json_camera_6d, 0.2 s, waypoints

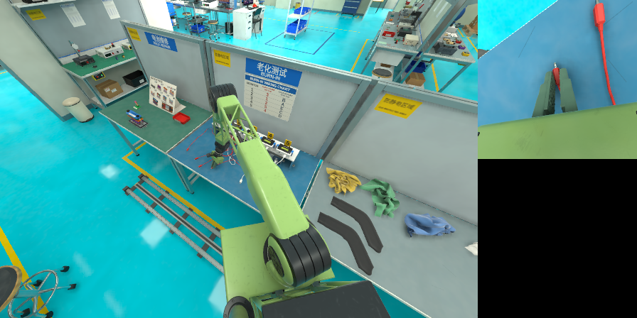R -217 74 1318, -39 78 49, -64 -61 47, 10. Base. Head -10 52. Camera 1088, 0 -62 -79
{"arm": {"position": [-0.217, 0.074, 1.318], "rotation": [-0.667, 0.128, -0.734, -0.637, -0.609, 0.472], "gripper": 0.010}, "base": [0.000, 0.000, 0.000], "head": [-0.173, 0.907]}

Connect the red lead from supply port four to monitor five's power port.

{"arm": {"position": [-0.217, 0.070, 1.313], "rotation": [-0.667, 0.128, -0.734, -0.637, -0.609, 0.472], "gripper": 0.000}, "base": [0.000, 0.000, 0.000], "head": [-0.173, 0.907]}
